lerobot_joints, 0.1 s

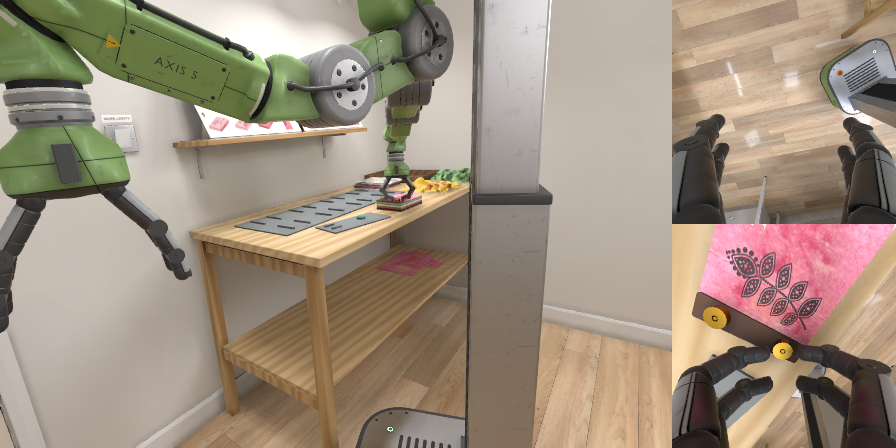R joints 77 -6 70 18 34 -107 129, 178 -604 42, -2 11 -99, -99 -15 1, 25, tips 19 -21 130, 18 21 131, -18 20 130, -18 -20 130. L joints 56 -30 88 52 124 142 124, 291 509 194, 0 0 -100, -56 -83 0, 126, tips 18 74 147, 18 -74 147, -18 -74 147, -18 74 147. Torso joints 794. Base. Camera -43 743 324, 32 -91 -25, -95 -31 -7
{"right_j1.pos": 76.6, "right_j2.pos": -6.3, "right_j3.pos": 70.0, "right_j4.pos": 18.3, "right_j5.pos": 34.3, "right_j6.pos": -107.0, "right_j7.pos": 128.6, "right_grip.pos": 20, "right_thumb_x.pos": 18.6, "right_thumb_y.pos": -20.6, "right_thumb_z.pos": 130.3, "right_index_x.pos": 18.4, "right_index_y.pos": 20.6, "right_index_z.pos": 130.8, "right_middle_x.pos": -18.4, "right_middle_y.pos": 19.9, "right_middle_z.pos": 130.4, "right_ring_x.pos": -18.4, "right_ring_y.pos": -19.9, "right_ring_z.pos": 130.3, "left_j1.pos": 56.2, "left_j2.pos": -30.0, "left_j3.pos": 87.6, "left_j4.pos": 52.5, "left_j5.pos": 124.3, "left_j6.pos": 142.4, "left_j7.pos": 123.7, "left_grip.pos": 100, "left_thumb_x.pos": 18.4, "left_thumb_y.pos": 74.0, "left_thumb_z.pos": 146.6, "left_index_x.pos": 18.4, "left_index_y.pos": -74.1, "left_index_z.pos": 146.5, "left_middle_x.pos": -18.4, "left_middle_y.pos": -74.1, "left_middle_z.pos": 146.5, "left_ring_x.pos": -18.4, "left_ring_y.pos": 74.1, "left_ring_z.pos": 146.5, "t1.pos": 793.6, "forward.pos": 0.0, "left.pos": 0.0, "turn_left.pos": 0.0}

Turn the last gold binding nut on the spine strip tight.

{"right_j1.pos": 76.6, "right_j2.pos": -7.0, "right_j3.pos": 71.5, "right_j4.pos": 18.3, "right_j5.pos": 34.8, "right_j6.pos": -108.0, "right_j7.pos": 129.1, "right_grip.pos": 20, "right_thumb_x.pos": 18.6, "right_thumb_y.pos": -20.4, "right_thumb_z.pos": 130.8, "right_index_x.pos": 18.4, "right_index_y.pos": 21.1, "right_index_z.pos": 131.0, "right_middle_x.pos": -18.4, "right_middle_y.pos": 20.5, "right_middle_z.pos": 130.9, "right_ring_x.pos": -18.4, "right_ring_y.pos": -20.4, "right_ring_z.pos": 130.7, "left_j1.pos": 56.2, "left_j2.pos": -30.0, "left_j3.pos": 87.6, "left_j4.pos": 52.5, "left_j5.pos": 124.3, "left_j6.pos": 142.4, "left_j7.pos": 123.7, "left_grip.pos": 100, "left_thumb_x.pos": 18.4, "left_thumb_y.pos": 74.0, "left_thumb_z.pos": 146.6, "left_index_x.pos": 18.4, "left_index_y.pos": -74.1, "left_index_z.pos": 146.5, "left_middle_x.pos": -18.4, "left_middle_y.pos": -74.1, "left_middle_z.pos": 146.5, "left_ring_x.pos": -18.4, "left_ring_y.pos": 74.1, "left_ring_z.pos": 146.5, "t1.pos": 793.6, "forward.pos": -0.1, "left.pos": -0.1, "turn_left.pos": 0.0}
